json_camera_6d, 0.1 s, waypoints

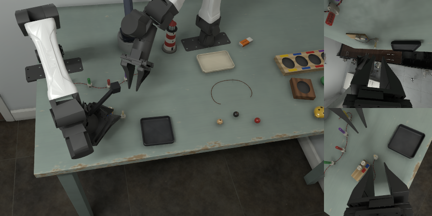R -145 18 944, 36 12 93, 74 57 -36, 32. L -91 -69 993, -29 95 11, 94 31 -12, 23. Camera 874, 7 -56 -83
{"right": {"position": [-0.145, 0.018, 0.944], "rotation": [0.571, -0.813, -0.119, 0.739, 0.571, -0.356], "gripper": 0.032}, "left": {"position": [-0.091, -0.069, 0.993], "rotation": [0.152, -0.070, 0.986, 0.944, 0.306, -0.124], "gripper": 0.023}}

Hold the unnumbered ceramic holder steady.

{"right": {"position": [-0.144, 0.018, 0.957], "rotation": [0.539, -0.838, -0.086, 0.791, 0.538, -0.291], "gripper": 0.032}, "left": {"position": [-0.104, -0.050, 0.996], "rotation": [0.155, -0.055, 0.986, 0.931, 0.342, -0.127], "gripper": 0.023}}
